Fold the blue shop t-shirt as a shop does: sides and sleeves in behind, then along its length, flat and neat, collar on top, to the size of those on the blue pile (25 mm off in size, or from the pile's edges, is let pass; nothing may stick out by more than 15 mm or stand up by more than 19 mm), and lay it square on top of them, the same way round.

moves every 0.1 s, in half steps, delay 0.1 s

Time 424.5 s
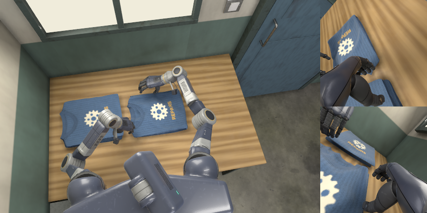C567 R487808408465593493407465492070t515504624i521590625m504590625r488590622l472591609e559764347 L452805345465594494410465475070t515496624i521411625m504410625r488410622l473409608e398785299

R512470484501500496500 L489472520500498494500e470462518
R518474475500500494500 L486472526502498491500e478472512
R524474467502500493500 L484472533502498491500e488482511
R529476459502500493500 L483474539504498491500e495486512
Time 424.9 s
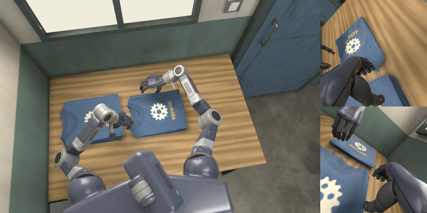C567 R490803405469595494405469492070t515504624i521590625m504590625r488590622l472591609e565763346 L450800350469595495409469474070t515496624i521411625m504410625r488410622l473409608e393780301

R533478452500500494500 L482478544503496489500e495486514
R532480448500500494500 L483480546501496489500
R530482447500500492500 L483482548502498491500
R527484445500500492500 L485486547504498491500
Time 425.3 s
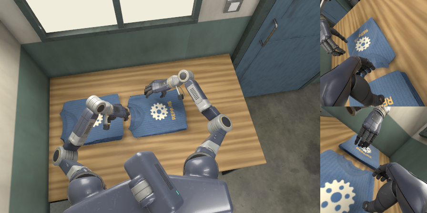C567 R498799395474596496404474492070t515504624i521590625m504590625r488590622l472591609e576765340 L447795360477597495407477471070t515496624i521411625m504410625r488410622l473409608e392776304

R523488444500498494500e536500472 L487490545504498491500
R516488448500498494500 L488492542502498491500
R510490452500500492500 L494494541502500493500
R504492451500500492500 L500496541503500495500
